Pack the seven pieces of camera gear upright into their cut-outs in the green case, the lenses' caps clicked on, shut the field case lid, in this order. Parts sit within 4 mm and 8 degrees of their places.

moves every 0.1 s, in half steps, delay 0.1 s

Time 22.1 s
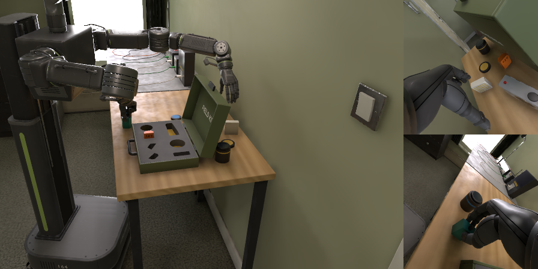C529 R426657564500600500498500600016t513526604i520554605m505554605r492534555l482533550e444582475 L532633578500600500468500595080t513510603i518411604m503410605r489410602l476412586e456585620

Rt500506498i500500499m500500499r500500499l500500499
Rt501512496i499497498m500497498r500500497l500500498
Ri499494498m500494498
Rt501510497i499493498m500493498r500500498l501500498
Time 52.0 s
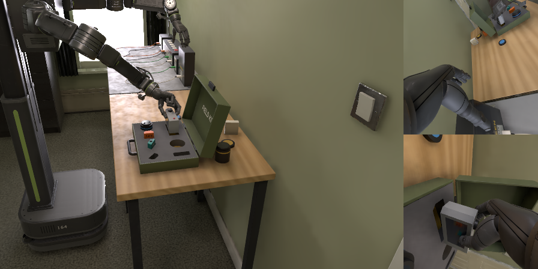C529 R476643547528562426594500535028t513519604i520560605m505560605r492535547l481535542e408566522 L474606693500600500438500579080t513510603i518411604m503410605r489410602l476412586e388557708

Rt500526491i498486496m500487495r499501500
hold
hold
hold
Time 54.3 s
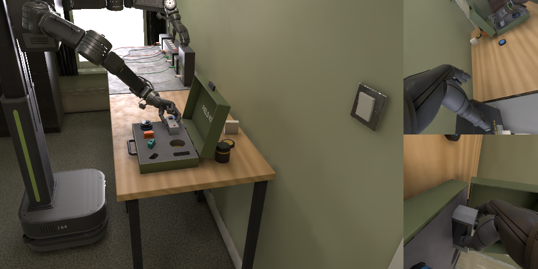C529 R476652547529557423594499534028t512519604i520560605m506560605r491536547l481535542e411573529 L474606693500600500438500579080t513510603i518411604m503410605r489410602l476412586e388557708

hold
hold
hold
R499498502t501514497i500493499m499493498 L489482502500498500500
R499500502t500501500i500499500m500499500 L479466503500494500500
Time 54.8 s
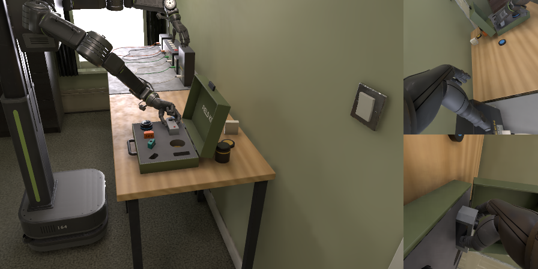C529 R476653547529557423594499534028t512519604i520560605m506560605r491536547l481535542e411573529 L474606693500600500438500579080t513510603i518411604m503410605r489410602l476412586e387557708

R497498501t500499500i500501500m500501500 L453458510500486500500
R494492501t500499500i499502500m500502500 L421466515500476500500
R494476501t500499500i500502500m500502500 L389488520500464500500e386448619
R497456501t500498500i500502500m500502500e501472491 L366508522498458499500
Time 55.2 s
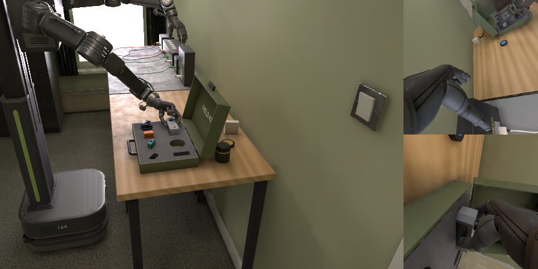C529 R476653547529557423594499534032t512517605i520562605m506562606r491536547l481535542e411573529 L469601694500600501433499574080t513510603i518411604m503410605r489410602l476412586e381553718

R501436491t500493500i500506500m500506500r500498502l500499503e494464480 L354530521498454499500
R506428473t500494500m500504500r500498503e484460466 L351542522497454501500
R516436439t500497500i500503500r500499506l501498505e464476445 L354548521497454501500
R527452405l500499502 L358550519499456502500e379514557
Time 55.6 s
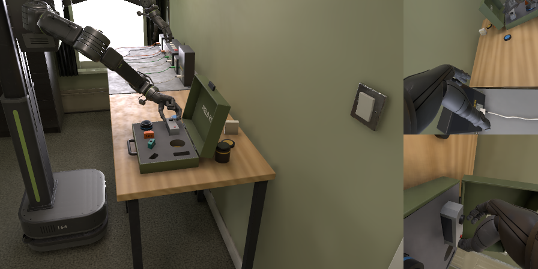C529 R476645546529556423594499534043t512512605i520567605m506567606r491534549l481535545e410568525 L447604699501600501417500556080t513510603i518411604m503410605r489410602l476412586e359544736

R534470379r500500504l501498503 L358550519499458502500
R535482374l501499502 L358548519499458502500
R528490392 L361544521499462502500e371558532
R520494419r500500501l500500501 L371538521500466500500
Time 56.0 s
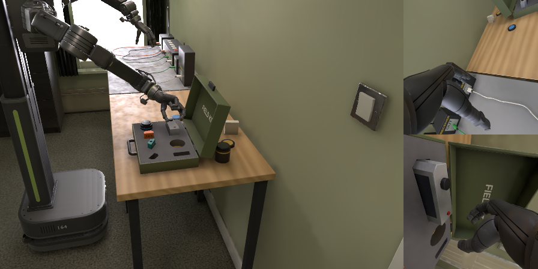C529 R481639529529557423594499534043t512511605i520568605m506567606r491534554l482532549e403565516 L424612702500600500406500534080t513510603i518411604m503410605r489410602l476412586e339548745

R511496454 L394528519500476500500
R504496479 L421518515500484500500
L453508510
L476504503
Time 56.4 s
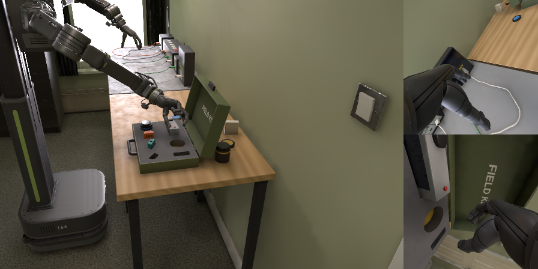C529 R484638519529557423594499534043t512511605i520568605m506567606r491534555l482532549e400565513 L405617705501600500402501518080t513510603i518411604m503410605r489410602l476412586e320556748

hold
hold
hold
hold
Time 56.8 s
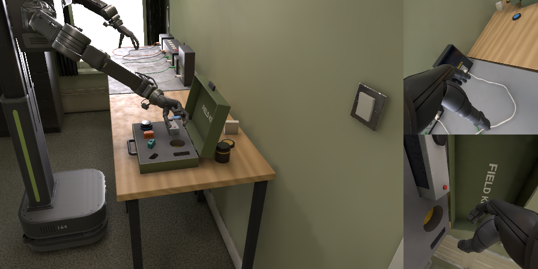C529 R484638519529557423594499534043t512511605i520568605m506567606r491534555l482532549e399565513 L403618706501600500401501517080t513510603i518411604m503410605r489410602l476412586e317557748

hold
hold
L499500502
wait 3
B501497498
B503486493
B505471485
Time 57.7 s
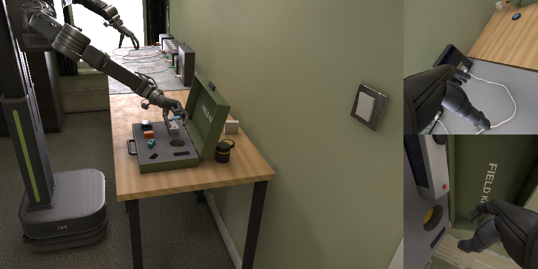C529 R484638518529556422594499534043t512511605i520568605m506567606r491534555l482532549e399565512 L403618706501600500402501517080t513510603i518411604m503410605r489410602l476412586e317557747

B507457477
B508448471
L500496488502500501500 B509442468
B510442469
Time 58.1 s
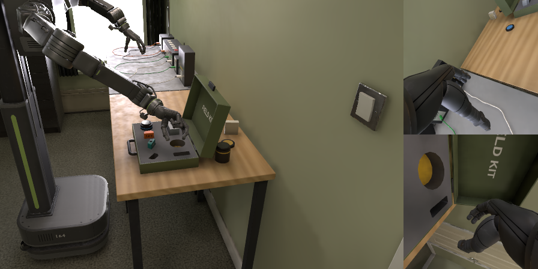C529 R484638489523557421596499527043t512511605i520568605m506567606r491534555l482532549e400565493 L417618682500600500403500524080t513510603i518411604m503410605r489410602l476412586e332557733

B509446471
B507456476
B505469483
B503484491
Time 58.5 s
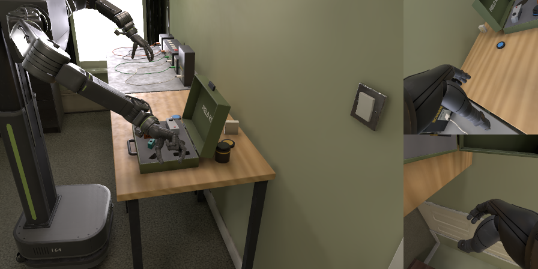C529 R483639457517557420598499520043t512511605i520568605m506567606r491534555l482532549e398565466 L430618654500600500405500531080t513510603i518411604m503410605r489410602l476412586e350557711

B504494496
B511496496
B522491493
B533485488
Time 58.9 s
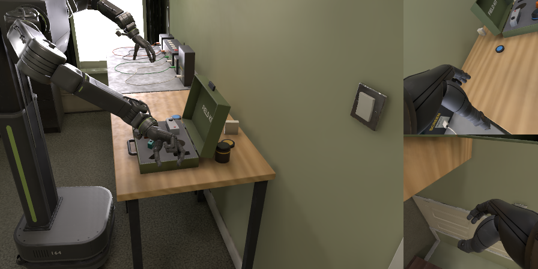C529 R483637453516556419598498518043t512511605i520568605m506567606r491534555l482532549e399565461 L433618652501600499406501533080t513510603i518411604m503410605r489410602l476412586e355557706

B542480485
B549476482
B554473481
B557472479
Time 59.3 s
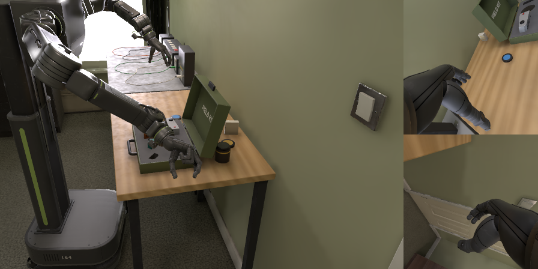C529 R499638437512557418599499513043t512511605i520568605m506567606r491534555l482532549e415565449 L460618637500600500407500538080t513510603i518411604m503410605r489410602l476412586e385557697

B558472479
B557472479
B554473481
B549476482
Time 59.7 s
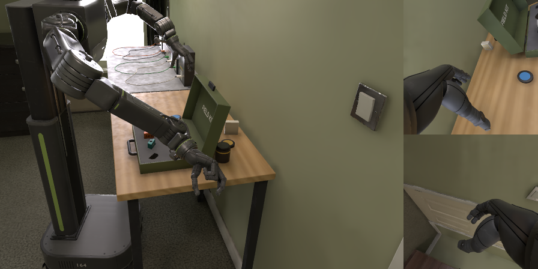C529 R513638421507556418600499508043t512511605i520568605m506567606r491534555l482532549e428565439 L485618623500600500409500542080t513510603i518411604m503410605r489410602l476412586e409557687

B542480485
B533484488
B524489491
B513494495
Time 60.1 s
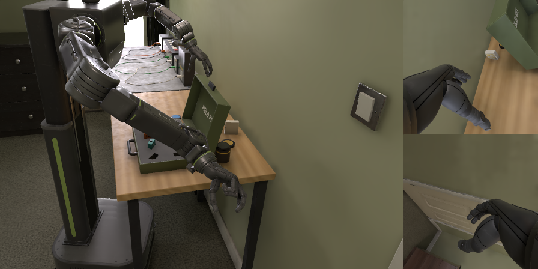C529 R524638407504557418600499504043t512511605i520568605m506567606r491534555l482532549e440565428 L504618610500600500411500546080t513510603i518411604m503410605r489410602l476412586e432557677

hold
hold
hold
hold
